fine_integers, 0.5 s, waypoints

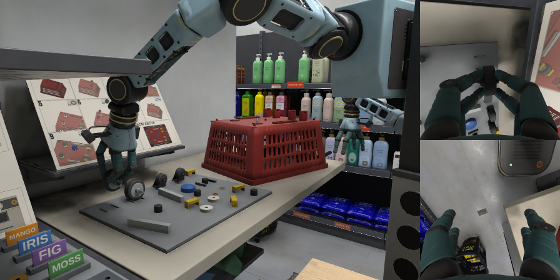R 334 -301 47, 0 0 -100, 0 100 0, 112, tips 19 -66 131, 19 66 131, -19 66 131, -19 -66 131. L 306 677 96, 33 10 -94, 90 26 35, 14, tips 19 14 129, 19 -16 130, -19 -16 130, -19 14 129. Base. Camera -444 859 303, 84 -52 -17, -52 -85 0
33371,-30058,4676,-1,-31392,22,11170,1857,-6584,13116,1857,6569,13122,-1857,6569,13122,-1857,-6568,13122,30568,67666,9627,17397,23224,4240,1355,1857,1396,12855,1857,-1580,13004,-1857,-1575,13021,-1857,1446,12905,0,0,0

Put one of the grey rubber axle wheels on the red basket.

33353,-30075,4675,0,-31404,-7,11170,1857,-6583,13117,1857,6567,13123,-1857,6567,13123,-1857,-6567,13123,33086,54566,17637,22851,17461,2860,0,1856,-758,11706,1857,2244,10380,-1857,2322,10274,-1857,-2186,10545,0,28,-5
